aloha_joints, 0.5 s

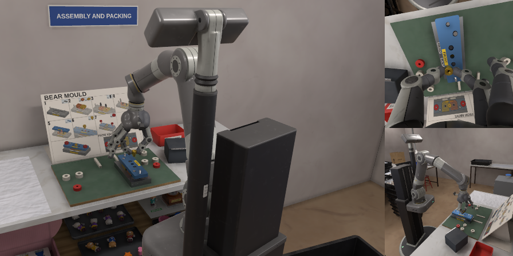R joints 14 16 4 103 -19 71 -97, 564 -84 113, 2 3 -100, 40 91 4, 15, tips 0 -21 175, 30 96 175, 0 18 177, -30 95 176. Torso joints 596. Base. Camera -639 730 812, 67 -63 -38, -66 -75 6
[0.252, 0.274, 0.077, 1.798, -0.323, 1.239, -1.687, 0.10, 0.000, -0.021, 0.175, 0.030, 0.096, 0.175, 0.000, 0.018, 0.177, -0.030, 0.095, 0.176, 0.596, 0.000, 0.000, 0.000]

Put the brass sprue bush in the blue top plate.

[0.232, 0.242, 0.089, 1.865, -0.309, 1.205, -1.645, 0.00, 0.000, -0.002, 0.168, 0.030, 0.095, 0.176, 0.000, -0.012, 0.163, -0.030, 0.096, 0.176, 0.596, 0.000, 0.000, 0.000]
